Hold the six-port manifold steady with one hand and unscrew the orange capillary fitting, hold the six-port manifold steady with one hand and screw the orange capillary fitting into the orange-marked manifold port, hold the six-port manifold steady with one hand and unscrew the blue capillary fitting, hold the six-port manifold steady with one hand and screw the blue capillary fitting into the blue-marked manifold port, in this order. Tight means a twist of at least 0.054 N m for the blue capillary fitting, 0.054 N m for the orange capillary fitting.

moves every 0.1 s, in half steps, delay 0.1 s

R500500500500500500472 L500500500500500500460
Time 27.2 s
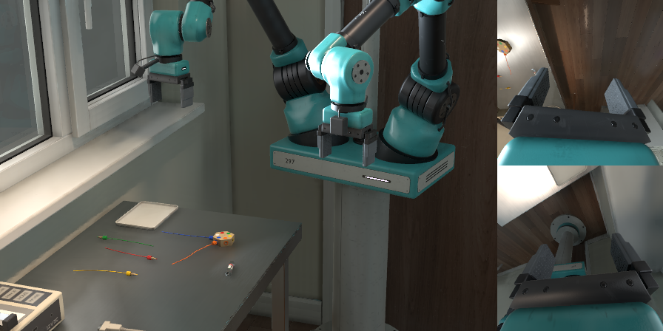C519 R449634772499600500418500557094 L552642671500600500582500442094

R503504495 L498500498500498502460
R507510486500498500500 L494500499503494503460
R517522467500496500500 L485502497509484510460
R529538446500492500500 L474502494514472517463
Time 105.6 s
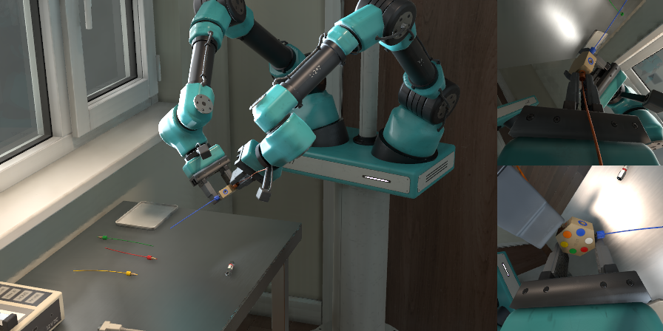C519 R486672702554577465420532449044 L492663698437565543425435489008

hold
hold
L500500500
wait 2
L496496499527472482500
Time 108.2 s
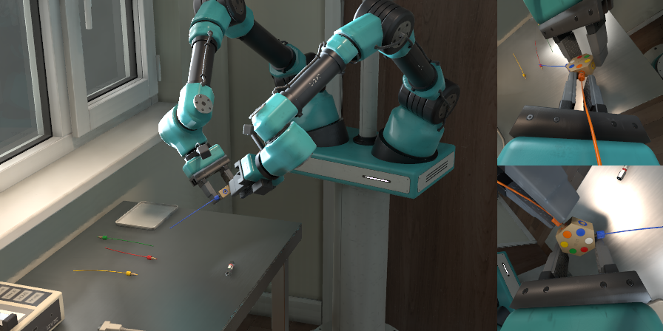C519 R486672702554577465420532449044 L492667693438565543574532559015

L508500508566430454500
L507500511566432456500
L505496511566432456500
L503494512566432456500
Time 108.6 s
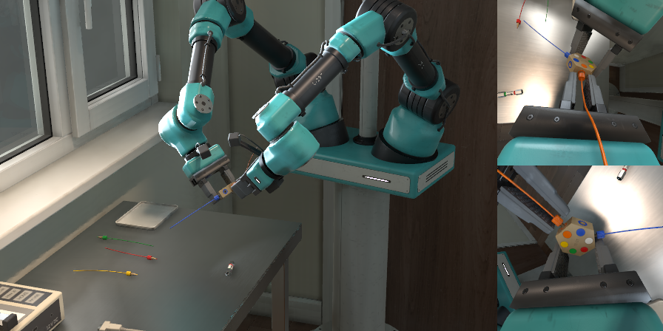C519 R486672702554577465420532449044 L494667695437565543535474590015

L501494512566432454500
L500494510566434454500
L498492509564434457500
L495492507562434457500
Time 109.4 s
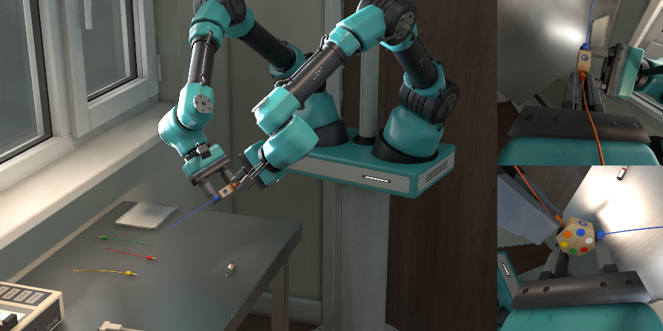C519 R486672702554577465420532449044 L493664698437565543444424534009

L500500498500500500500
hold
L500500500
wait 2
L502504498473528518500
L503508495447554537500
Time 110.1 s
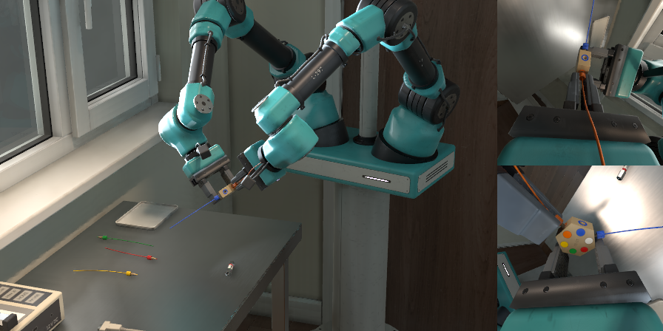C519 R486672702554577465420532449044 L493664698438565543446424536008

L505508493436564543500
L502508491436566543500
L500508490436568543500
L497506488436566543500
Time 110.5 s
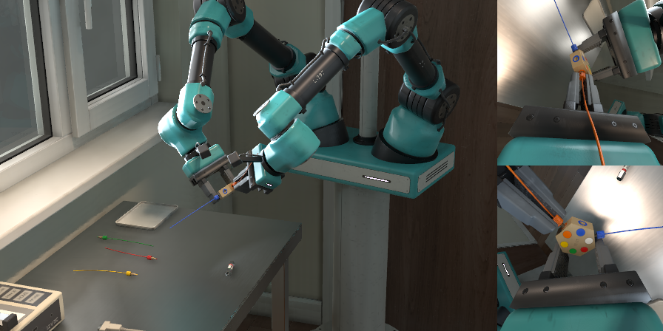C519 R486672702554577465420532449044 L494666696437565543499444583008

L497504488432568544500
L495502489432568544500
L493500489433570546500
L491498490433570546500
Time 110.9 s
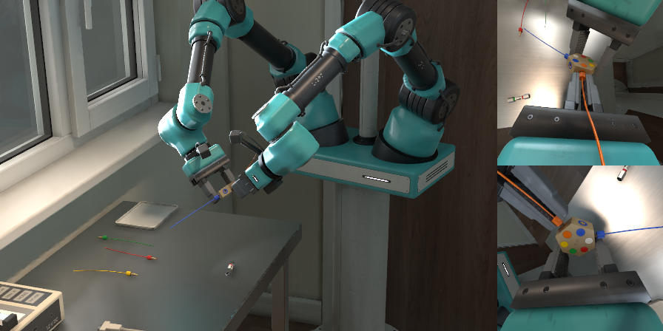C519 R486672702554577465421532448044 L493667694438565543555497584008

L490496492433570546500
L490494494431570547500
L489494496431570547500
L489492498433572548500
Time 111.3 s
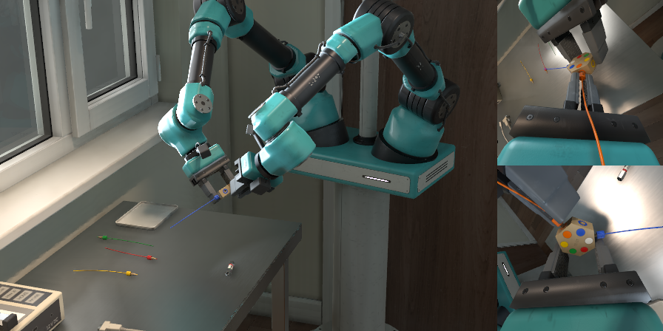C519 R486672702554577465421532448044 L491666692438566542578553534008

L490492502433572548500
L493490504433570546500
L493490506433570546500
L494490508433570546500
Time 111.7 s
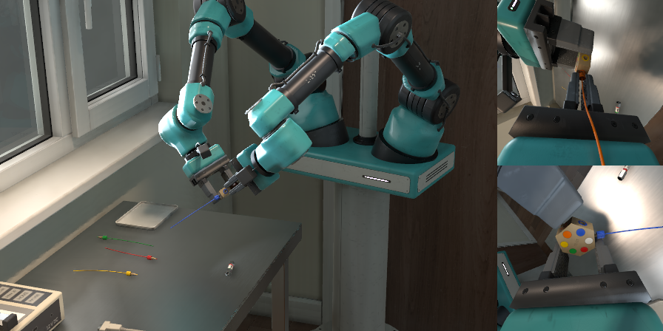C519 R486672702554577465421532448044 L489664692437565542553576462008

L496492509434568544500
L498492511434568544500
L501494512436568543500
L503494512436568543500
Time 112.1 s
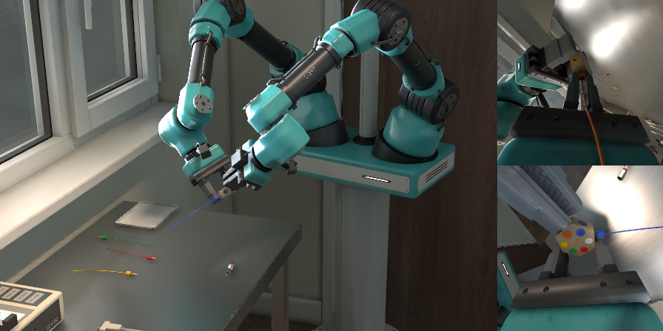C519 R486672702554577465421532448044 L488662694437566542497552415008

L505496511436566543500
L507498511436566543500
L507500511436568543500
L509502510434568544500
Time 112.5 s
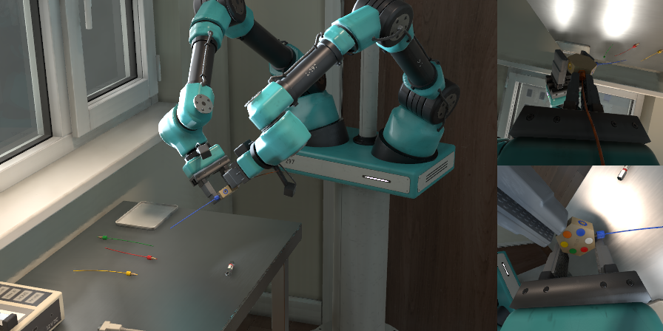C519 R486672702554577465421532448044 L489661696437565543443499418008

L508504508434568544500
L510506506436568543500
L509506504438566543500
L507506503452548531500
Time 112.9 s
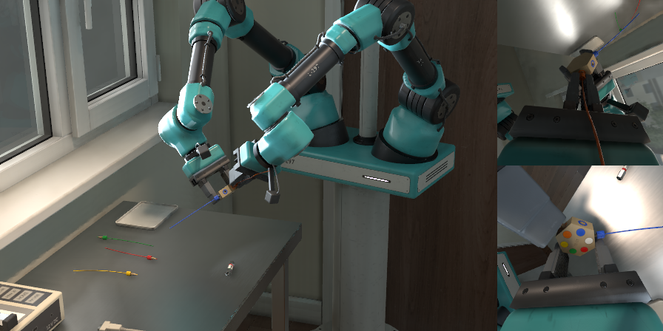C519 R486672702554577465420532449044 L491662698438565543422447467008

L504502501471528519510
L502502500488512509507
L500500500
hold
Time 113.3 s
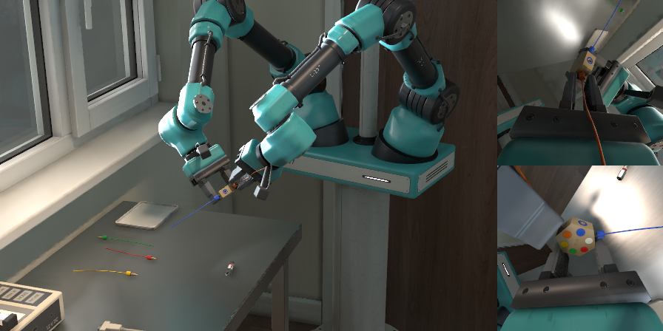C519 R486672702554577465420532449044 L492663698437565542426433493015

hold
hold
L496498499525474482500
L491494498551448464500
L491494496562436457500
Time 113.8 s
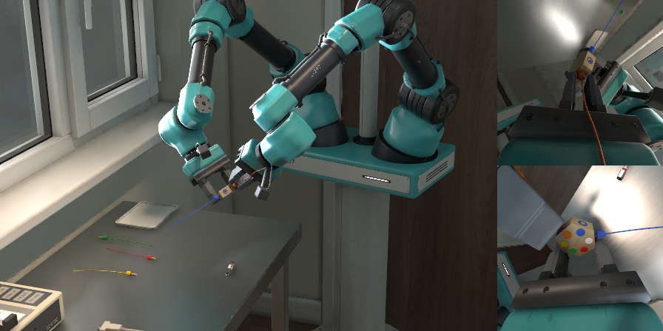C519 R486672702554577465420532449044 L492663698437565542424438483015

L492496494563436459500
L492498492564434459500
L492500492562434457500
L494500491562436457500
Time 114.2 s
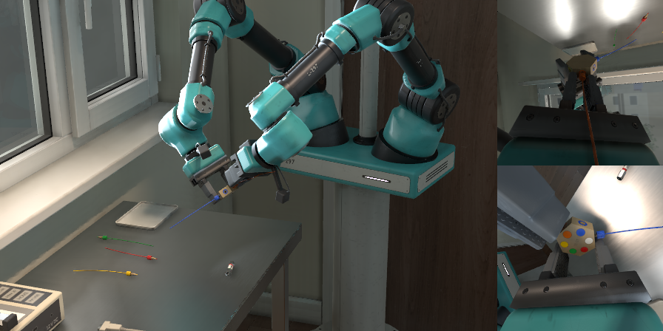C519 R486672702554577465420532449044 L490662697437565543434484427015

L493502489564434457500
L495504487566432456500
L497506488566432456500
L502508489566432456500
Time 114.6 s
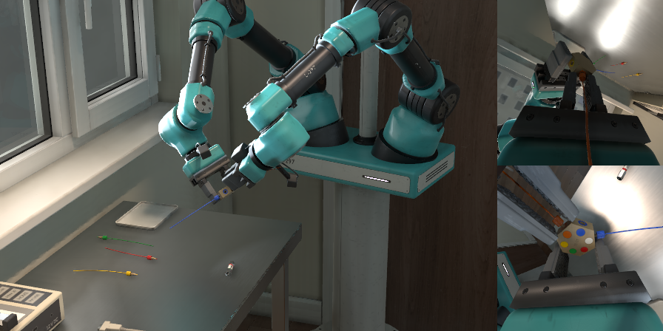C519 R486672702554577465420532449044 L488662694437565542481540410015

L502508491566432456500
L503508493566434456500
L505510495567432454500
L507510494567430454500
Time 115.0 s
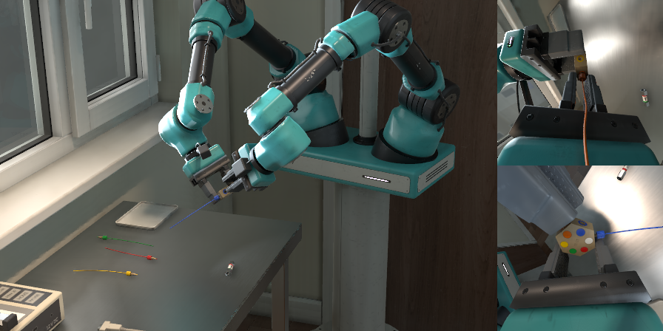C519 R486672702554577465420532449044 L489664692437565543540574446015

L507510496569428453500
L510510500567430454500
L509508502555442461500
L506502501534464476485
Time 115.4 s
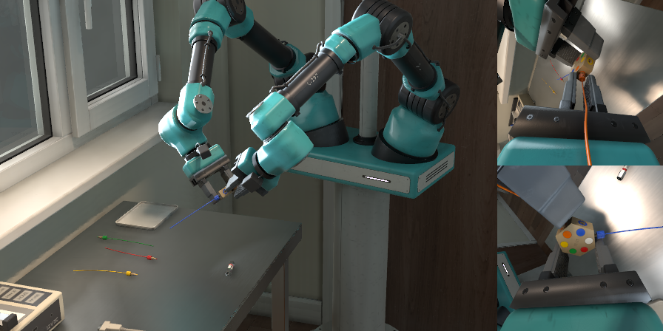C519 R486672702554577465420532449044 L490666692437565543576563516015

L502502502516484490500
L500500502505494497500
hold
L500500500
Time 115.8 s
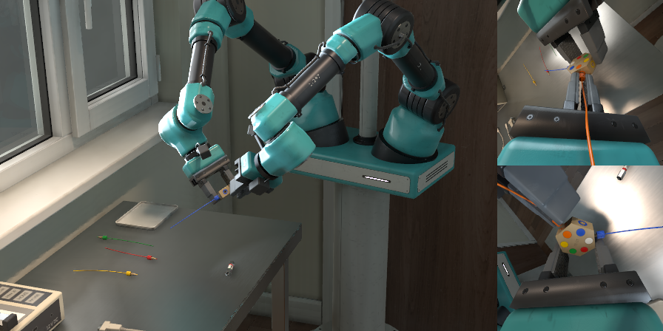C519 R486672702554577465421532449044 L491666692437565542578550538008

hold
hold
L498500500497504503500
L496498499477524516500
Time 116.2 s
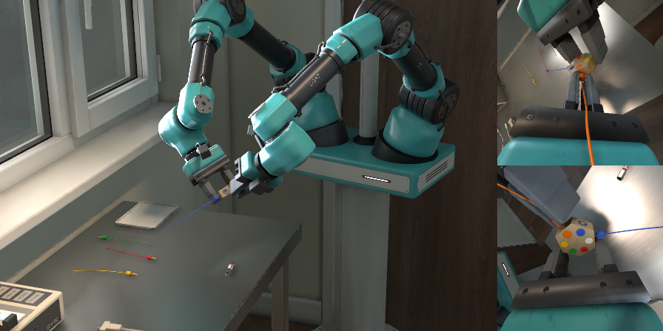C519 R486672702554577465420532449044 L491666692437565542578550538008

L494496499456546531500
L492494500443560540500
L490492500436566543500
L490490502436566543500
